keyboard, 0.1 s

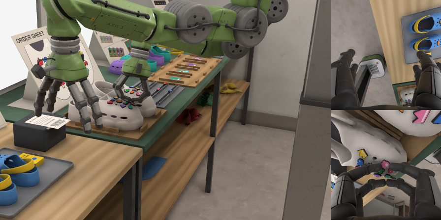R -96 543 1462, -17 94 -28, 96 22 16, 12, tips 18 -14 130, 18 14 130, -18 7 128, -18 -8 128. L -199 398 970, 0 100 0, -83 0 56, 126, tips 18 74 147, 18 -74 147, -18 -74 147, -18 74 147. Base. Camera 626, 2 36 93, 100 -4 0

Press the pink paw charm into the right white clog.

R> x12 thumb 0 3 -1 index 0 -4 -2 middle 0 -3 -1 ring 0 3 -1
